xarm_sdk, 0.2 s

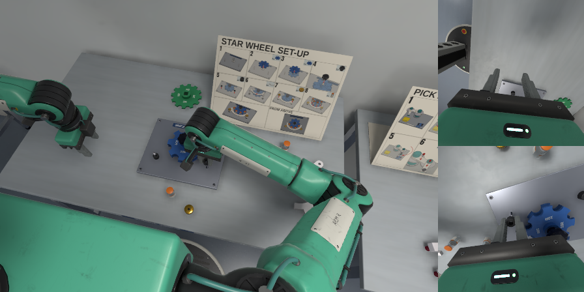R 453 -90 70, 0 -1 -100, 10 100 -1, 18. L 396 248 147, 0 0 -100, 99 12 1, 51. Base. Camera 116 -201 825, 46 10 -88, 22 -98 1
right.set_servo_cartesian([453.3, -89.7, 69.5, -179.5, 0.0, 174.4])
right.set_gripper_position(140)
left.set_servo_cartesian([396.4, 248.2, 147.0, 179.7, -0.1, 96.9])
left.set_gripper_position(390)
base.move(0.0, 0.0, 0.0)

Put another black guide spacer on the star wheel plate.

right.set_servo_cartesian([455.2, -89.3, 62.8, -179.5, 0.5, 174.4])
right.set_gripper_position(11)
left.set_servo_cartesian([396.4, 248.3, 146.9, 179.7, -0.2, 96.8])
base.move(0.1, 0.0, 0.0)
